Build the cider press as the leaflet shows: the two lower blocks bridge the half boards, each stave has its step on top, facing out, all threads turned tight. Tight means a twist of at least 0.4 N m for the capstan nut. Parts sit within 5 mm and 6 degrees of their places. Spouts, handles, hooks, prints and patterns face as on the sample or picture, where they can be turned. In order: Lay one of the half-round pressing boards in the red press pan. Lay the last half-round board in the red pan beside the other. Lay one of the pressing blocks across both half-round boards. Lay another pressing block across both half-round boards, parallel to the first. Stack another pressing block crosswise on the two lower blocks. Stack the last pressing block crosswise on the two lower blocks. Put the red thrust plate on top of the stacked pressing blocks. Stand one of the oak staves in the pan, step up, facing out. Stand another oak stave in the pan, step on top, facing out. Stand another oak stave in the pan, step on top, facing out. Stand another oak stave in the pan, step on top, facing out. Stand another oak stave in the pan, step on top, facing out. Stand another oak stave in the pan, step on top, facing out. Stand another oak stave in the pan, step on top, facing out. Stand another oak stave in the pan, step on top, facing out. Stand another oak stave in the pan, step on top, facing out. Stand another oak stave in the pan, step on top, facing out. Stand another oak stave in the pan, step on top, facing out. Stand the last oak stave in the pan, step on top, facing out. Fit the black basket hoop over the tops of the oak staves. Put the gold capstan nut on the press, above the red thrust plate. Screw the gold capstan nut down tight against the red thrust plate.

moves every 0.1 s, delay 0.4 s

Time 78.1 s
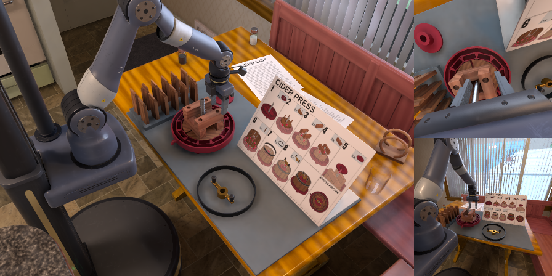C547 R507741514500600500558500418054e454624487

R506512551500504500500
R505517549500504500500
R504522546501503500500
R502527540
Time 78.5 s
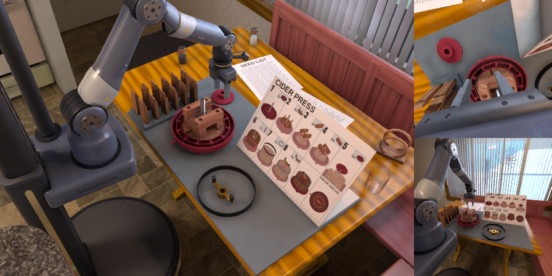C547 R511740535500600499553499415054e455629496

R502529531
R501531523
R500531515
R500524508
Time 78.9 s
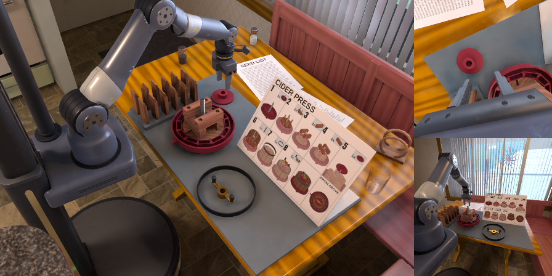C547 R513749556499600498549499413054e460641510

R500516502
R500507499
hold
hold
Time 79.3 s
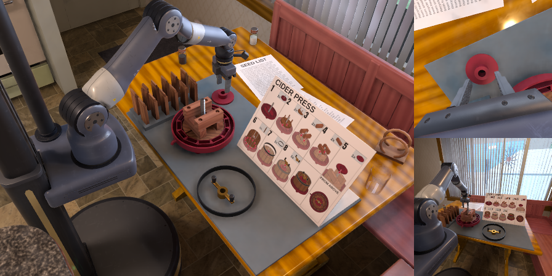C547 R514762565499600499549499413054e464654518

hold
R500505499
R500510499500501500500
R500513499
R499512499
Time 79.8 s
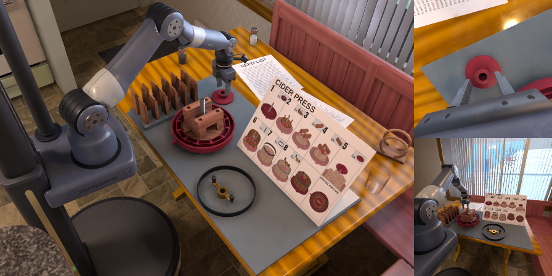C547 R514765566499600499549500413054e465657519

R499510499
R500505499
R500502499
hold
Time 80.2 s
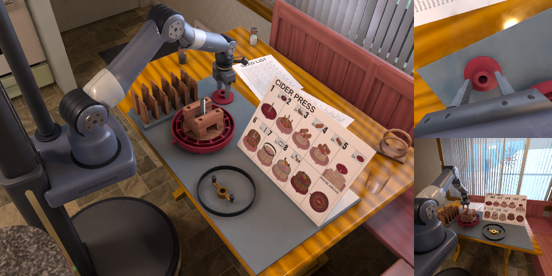C547 R514769566499600499548499412054e466659520

hold
hold
R499499499500500500476
hold
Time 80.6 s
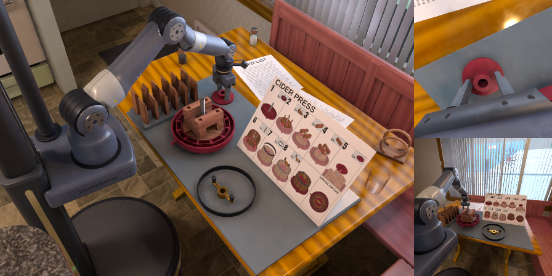C547 R514772566499600499548499412054e466661521

hold
hold
hold
hold
hold
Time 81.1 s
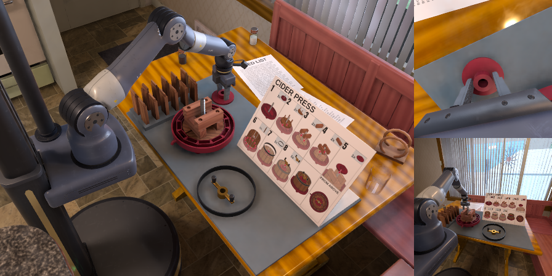C547 R514772566499600499548499412041e466661521

hold
R500493499
R500485499500500499500
R499470497
R497457494
R496451489
R494452485
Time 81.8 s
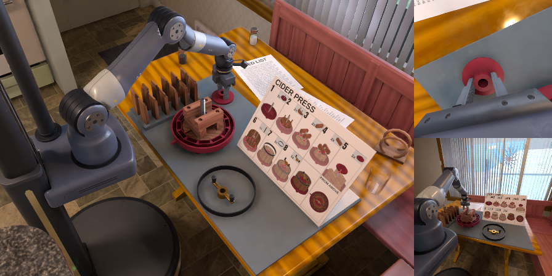C547 R514771566499600499548499412038e466661521

R493454480
R491457476
R490460472
R488464469
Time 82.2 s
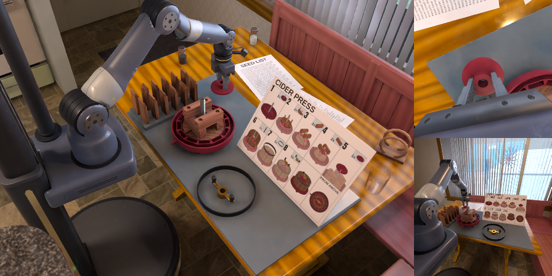C547 R512754562500600499548499412038e462649516

R487467465
R485470463
R484475459
R483479456
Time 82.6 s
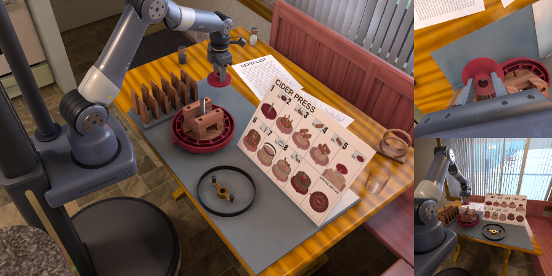C547 R508735550500600499548499412038e453631504

R482485455
R482491455
R484498459
R487504467500499500500
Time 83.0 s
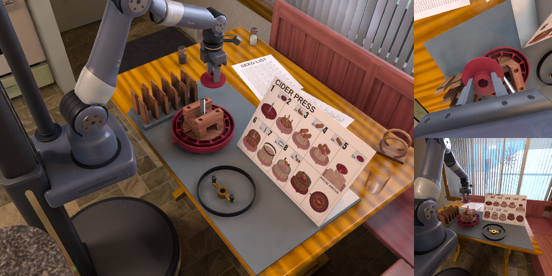C547 R502725535500600499548499412038e446622495

R492507480
R496507491
R499504496
hold
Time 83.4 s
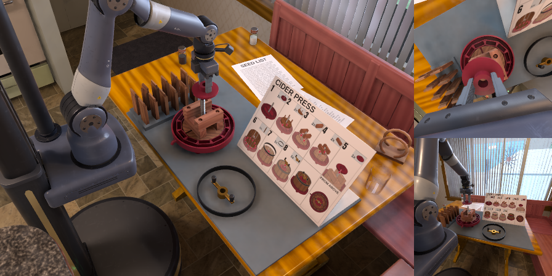C547 R494723517500600499548499412038e437614483

hold
hold
R499499500
R499502500
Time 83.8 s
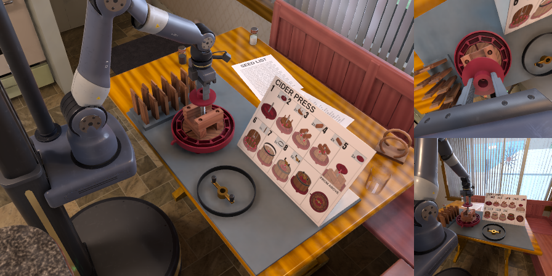C547 R493726513500600499549499413038e437614481

R500504499
R500504499
R500503499
R499503500
R499502499
R499500499
